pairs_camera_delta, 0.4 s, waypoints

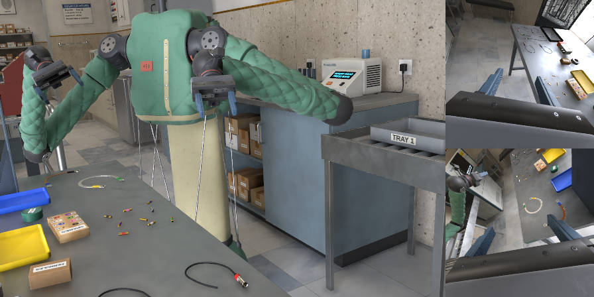R -515 -186 1379, 61 61 -50, -79 53 -32, 110. L -11 -92 1036, 14 67 -73, -99 8 -12, 68. Camera 374, -7 -97 -25

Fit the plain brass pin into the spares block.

R: position x=-1 y=-1 z=+1 rotation rx=-0.1 ry=+0.0 rz=-0.1 | L: position x=-27 y=+21 z=-15 rotation rx=+1.1 ry=-9.8 rz=-1.8 grip=-3
